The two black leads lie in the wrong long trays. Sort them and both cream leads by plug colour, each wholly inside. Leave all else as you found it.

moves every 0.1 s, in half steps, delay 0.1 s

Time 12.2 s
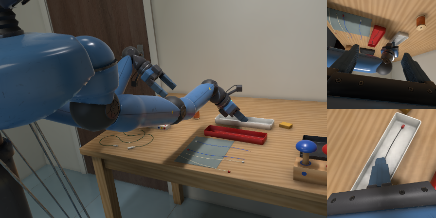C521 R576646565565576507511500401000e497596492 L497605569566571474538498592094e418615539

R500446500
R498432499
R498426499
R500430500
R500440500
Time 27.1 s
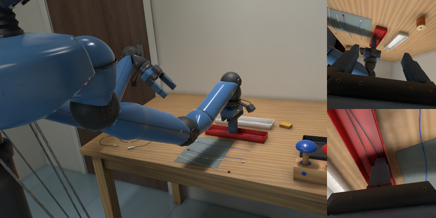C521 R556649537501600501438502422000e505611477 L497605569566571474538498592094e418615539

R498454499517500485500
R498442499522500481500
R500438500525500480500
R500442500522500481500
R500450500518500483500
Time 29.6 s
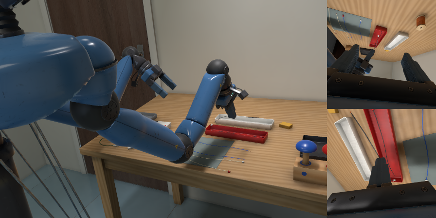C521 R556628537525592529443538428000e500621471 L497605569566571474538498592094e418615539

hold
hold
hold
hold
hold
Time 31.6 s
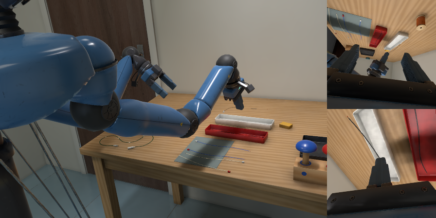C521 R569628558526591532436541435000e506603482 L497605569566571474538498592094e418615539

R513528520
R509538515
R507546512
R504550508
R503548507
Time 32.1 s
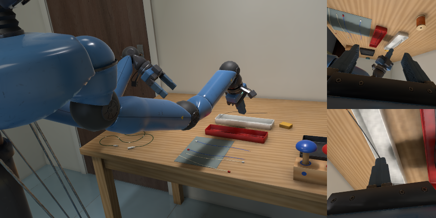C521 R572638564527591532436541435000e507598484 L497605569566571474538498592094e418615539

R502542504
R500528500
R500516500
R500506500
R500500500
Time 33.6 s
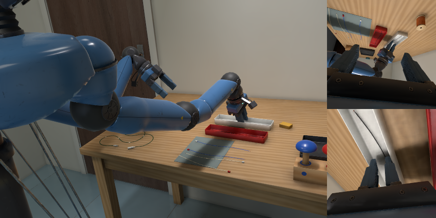C521 R573647565527591532436542435019e507599484 L497605569566571474538498592094e418615539

hold
hold
R500500500502500501511
hold
R501498498500500500500
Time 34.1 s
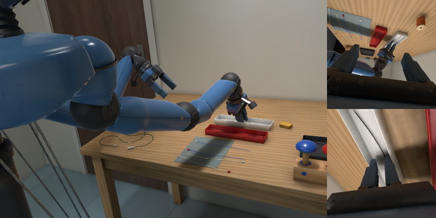C521 R573647565526591533436542435019e507599484 L497605569566571474538498592094e418615539

hold
R500498500
hold
hold
hold
hold
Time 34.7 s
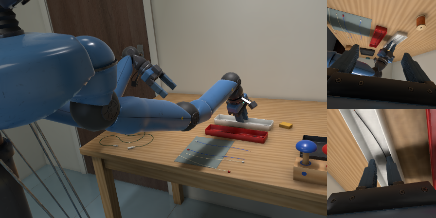C521 R573647565526591533436542435024e507599484 L497605569566571474538498592094e418615539

hold
hold
hold
hold
hold
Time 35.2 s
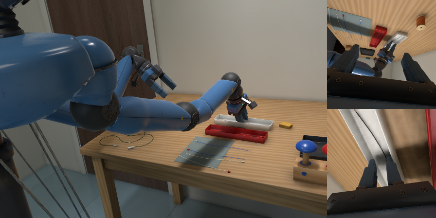C521 R573647565526591533436542435024e507599484 L497605569566571474538498592094e418615539

hold
hold
hold
hold
hold
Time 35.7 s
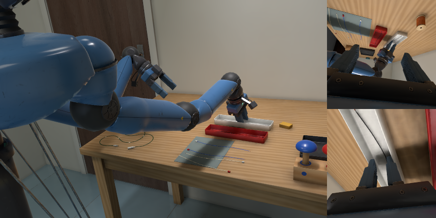C521 R573647565526591533436542435024e507599484 L497605569566571474538498592094e418615539

hold
hold
hold
hold
hold
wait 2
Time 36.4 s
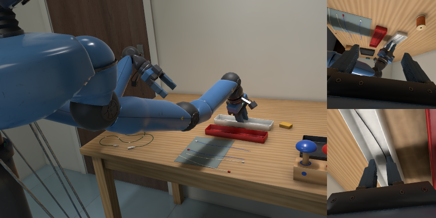C521 R573647565526591533436542435024e507599484 L497605569566571474538498592094e418615539

hold
hold
hold
hold
hold
hold
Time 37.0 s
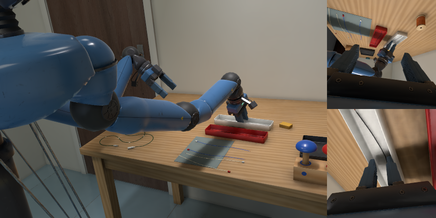C521 R573647565526591532436542435024e507599484 L497605569566571474538498592094e418615539

hold
hold
hold
hold
hold
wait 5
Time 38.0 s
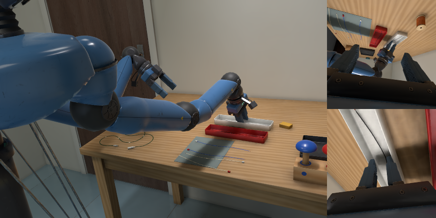C521 R573647565526591532436542435024e507599484 L497605569566571474538498592094e418615539

hold
hold
hold
hold
hold
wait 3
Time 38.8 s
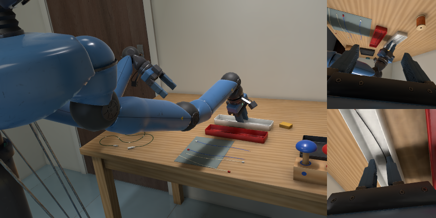C521 R573647565526591532436542435024e507599484 L497605569566571474538498592094e418615539

hold
hold
hold
hold
hold
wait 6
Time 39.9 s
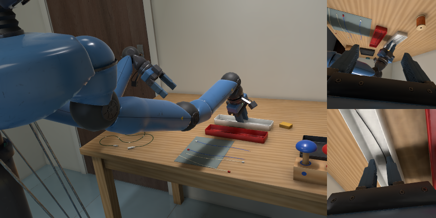C521 R573647565526591532436542435024e507599484 L497605569566571474538498592094e418615539

hold
hold
hold
hold
hold
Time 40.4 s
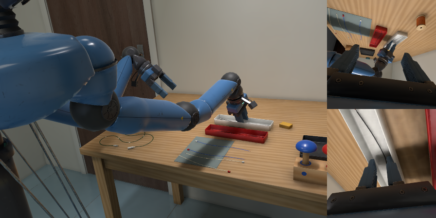C521 R573647565526591532436542435025e507599484 L497605569566571474538498592094e418615539

hold
hold
hold
hold
R500500500
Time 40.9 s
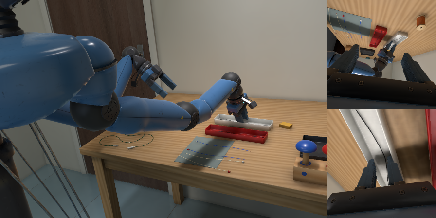C521 R573647565526591532436542435027e507599484 L497605569566571474538498592094e418615539

R500496500 L500502500
R500490500e500492500 Le497496498
R500482500e500484500 Le496492495
R500478500e500478500 Le494488494
R498474499e500476500 Le493488493
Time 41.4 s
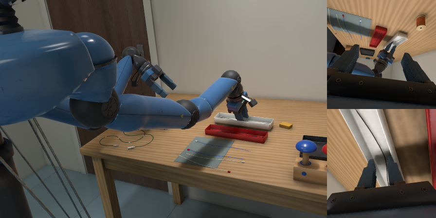C521 R573644565526591532436542435027e507596484 L497605569565571474538498592094e417614538

R500470500e500472500 Le493486493
R500468500e500468500 Le492484490
R500464500e500464500 Le490480489
R498462499e500462500 Le490478489
R498460499e500462500 Le489478488
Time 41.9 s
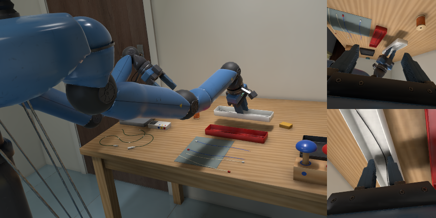C521 R573634565526591532436542435027e507587484 L497605569565571474538498592094e414609535

R500458500e500460500 Le490476489
R500456500e500460500 Le490476489
R500456500e500460500 Le490476489
R498456499e500460500 Le490476489
R498456499e500460500 Le490474489
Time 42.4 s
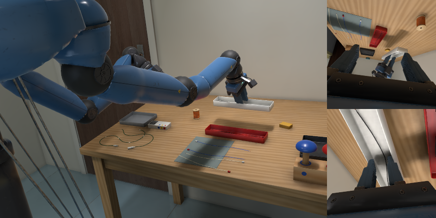C521 R573624565526591533436542435027e507578484 L497605569566571474539498592094e412603533

R498458499e500460500 Le490472489
R500460500e500458500 Le490472489
R500462500e500460500 Le492472490
R500462500e500462500 Le491472492
R500466500e500464500 Le493472493
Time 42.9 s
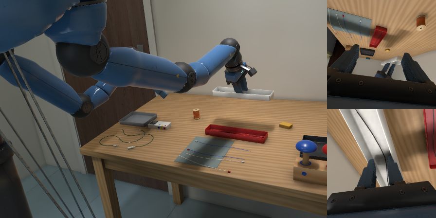C521 R573611565526591533436542435027e507564484 L497605569566571474538498592094e409594529

R498470499e500468500 Le494474494
R498474499e500474500 Le496480495
R500478500e500480500 L498498499e498484496
R500482500e500484500 Le497488498
R500486500e500488500
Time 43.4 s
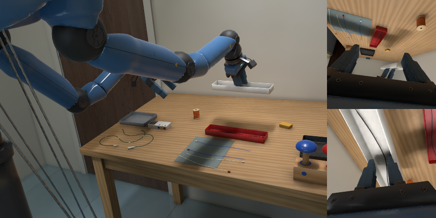C521 R573606565526591533436542435027e507558484 L497605569566571474538498592094e408589528

R500492500
hold
hold
L500496500
hold
R498502499
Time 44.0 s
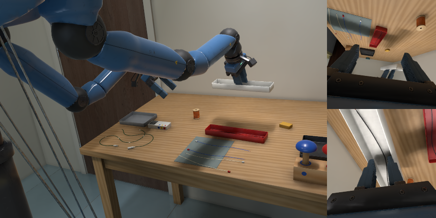C521 R573604565526591533436542435027e507556484 L497605569566571474538498592094e408588528

R498508499e500510500 Le503506502
R500514500e500518500 Le504512505
R500518500e500522500 Le506516506
R500520500e500524500 L500496500e506516506
R500526500e500528500 Le507520507
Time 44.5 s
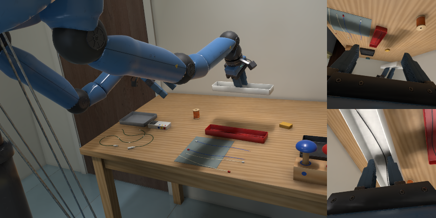C521 R573608565526591533436542435027e507560484 L497605569566571474538498592094e408591528

R500530500e500532500 Le507522507
R501532498e500536500 Le508524510
R500534500e500538500 Le510524511
R498538499e500540500 Le510526511
R498538499e500540500 Le510524511
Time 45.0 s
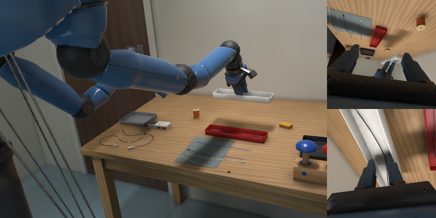C521 R573617565526591533436542435027e507569484 L497605569566571474538498592094e410597530

R500540500e500538500 Le510524511
R500540500e500538500 Le511524512
R500542500e500540500 Le511524512
R500542500e500542500 Le511524512
R498540499e500542500 Le511524512
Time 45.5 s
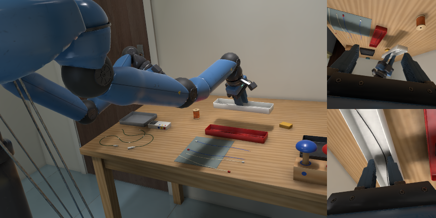C521 R573630565526591533436542435027e507582484 L497605569566571474538498592094e413606534

R498538499e500542500 Le511522512
R500536500e500540500 Le511522512
R500532500e500540500 Le511522512
R500530500e500540500 Le511520512
R500528500e500534500 L500500500e510516511
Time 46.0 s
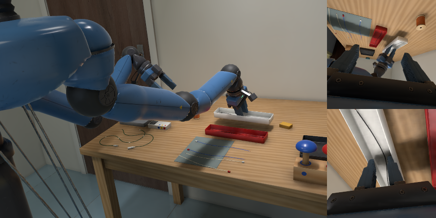C521 R573640565526591533436542435027e507591484 L497605569566571474538498592094e416611537

R500522500e500526500 Le507512507
R498518499e500520500 Le506508506
R498516499e500516500 Le504508505
R498512499e500512500
R500506500e500508500
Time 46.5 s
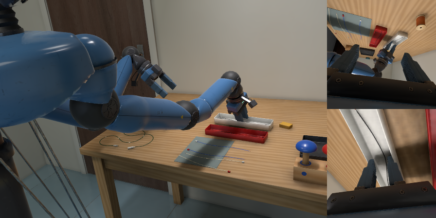C521 R573646565526591532436542435027e507599484 L497605569566571474538498592094e418615539

hold
hold
hold
R501502498500500500490 L501502498
R501502498500500500490
R500502500500500500490 L500500500
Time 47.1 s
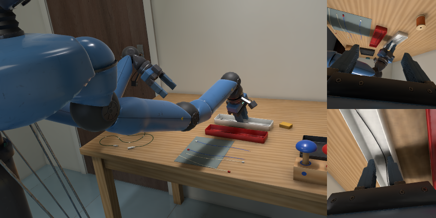C521 R573647565526591532436542435027e507599484 L497605569566571474538498592094e418615539

hold
hold
hold
hold
hold
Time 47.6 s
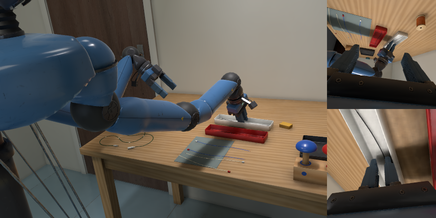C521 R573647565526591532436541435017e507599484 L497605569566571474538498592094e418615539

hold
hold
R498490496
R494478491
R492466487
R490458486
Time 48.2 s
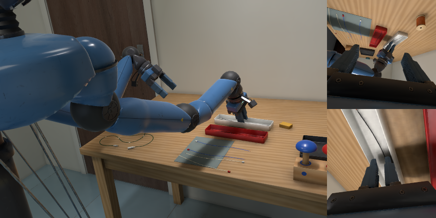C521 R572644564526591532436542435017e506602483 L497605569566571474538498592094e418615539

R490464486
R492474490
R498486496
R498496499
hold
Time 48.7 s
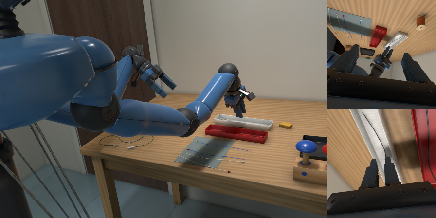C521 R570637561526591532436542435017e506603482 L497605569566571474538498592094e418615539

hold
R488500485501500498492
R474500464
R457502441502500497500
R447502424
R441504418502498497500
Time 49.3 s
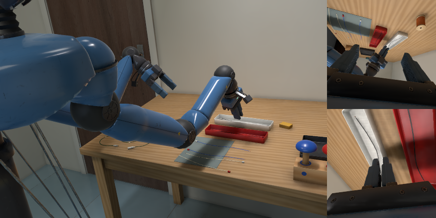C521 R563637552528590534437544436009e499619474 L497605569566571474538498592094e418615539

R441504418502498497500
R441506418502500497500
R443504419502500497500
R443504419502498497500
R441504418502498497500
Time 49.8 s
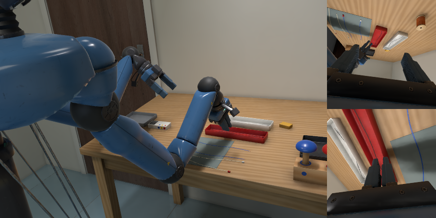C521 R547638529531587537440548437009e487637458 L497605569566571474538498592094e418615539

R442504417502500497500
R442504417502500497500
R441504418502498497500
R441504418501498496500
R441504418501500496500
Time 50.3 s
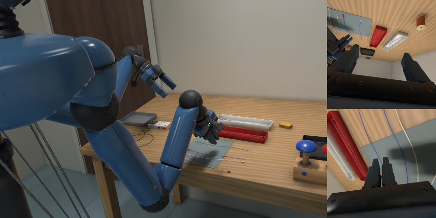C521 R532638509534585540442552438009e476646443 L497605569566571474538498592094e418615539

R443504422502500497500
R455502437
R468502455499500497500
R483502475
hold
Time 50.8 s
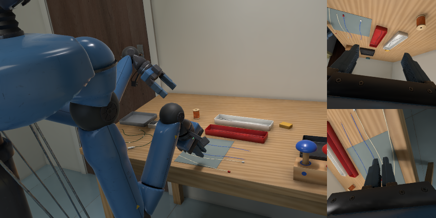C521 R519639490537583541444555438009e462651428 L497605569566571474538498592094e418615539

hold
hold
R500500500
hold
Re493492493 L500500500e497496498
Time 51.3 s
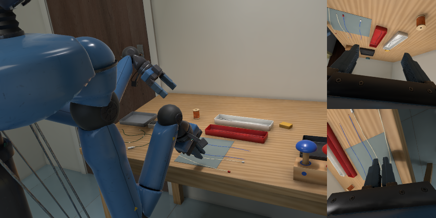C521 R518639489537583541444555438009e462651427 L497605569566571474538498592094e418615539

R500502500 L500502500e496494495
Re487484484 Le494492494
Re487482484 Le494490494
Re483476482 Le493486493
Re481472478 Le491486492
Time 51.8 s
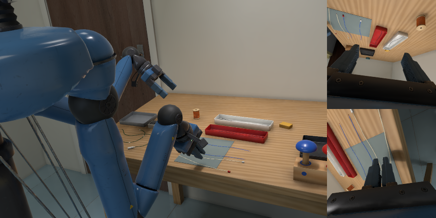C521 R518640489537583541444555438009e458646423 L497605569566571474538498592094e416613537

Re479468477 Le492484490
Re479466477 Le490482489
Re479462477 Le490480489
Re479460477 Le489478488
Re479458477 Le490476489
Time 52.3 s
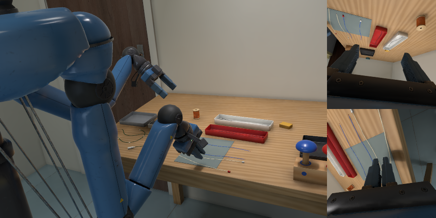C521 R518640489537583541444555438009e453636417 L497605569566571474538498592094e414607534

Re481458478 Le489476488
Re482458481 Le490476489
Re483458482 Le490474489
Re485458483 Le490474489
Re485458486 Le490474489
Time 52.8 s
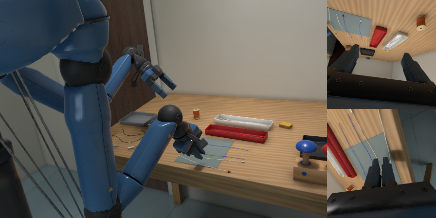C521 R518640489537583541444555438009e448624412 L497605569566571474538498592094e411600531

Re487458487 Le492472490
Re489458488 Le492472490
Re489458488 Le492472490
Re490458489 Le492470490
Re491462492 Le493472493
